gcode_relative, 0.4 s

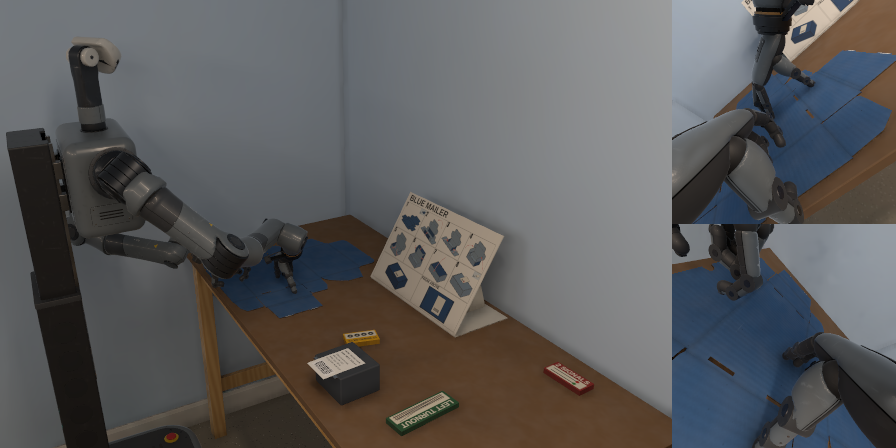R 545 -23 816, 15 1 -99, 3 100 2, 96, tips 17 -12 122, 29 107 123, 6 111 124, -18 107 121. L 379 24 829, 12 2 -99, -99 -3 -12, 29, tips 17 -15 108, 27 -77 109, 6 -44 75, -13 -40 67. Base. Camera -112 -1750 1759, 40 83 -38, 90 -44 -2

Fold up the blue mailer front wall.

T1 G91 G1 X0.4 Y0.1 Z-1.0 A0.0 B0.0 C0.3 S96.0
T1 M100 (middle) 0.0 -3.3 -0.1
T2 G91 G1 X-1.0 Y1.5 Z-2.1 A0.0 B0.0 C0.2 S28.9
